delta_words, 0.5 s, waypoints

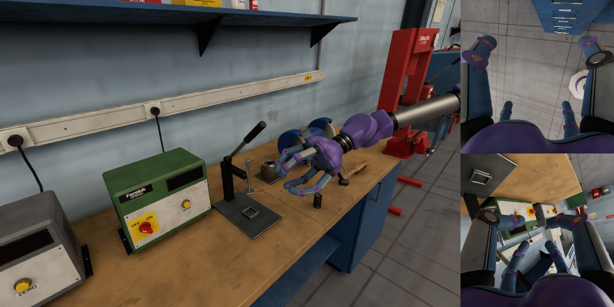R 142 350 554, -88 45 -18, -30 -80 -52, 67, tips 0 -47 178, 39 0 177, 0 39 177, -39 0 177. L -79 210 -235, -41 91 6, 1 -6 100, 195, tips 0 110 179, 110 0 179, 0 -110 179, -110 0 179. Camera 589, -3 41 91, 100 8 0

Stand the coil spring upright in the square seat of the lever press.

R left 3 down 45 near 5 tipaway 10 cw 9 tipleft 9 open 3t500503501i506500502m500506502r494500502 L right 0 tipaway 0
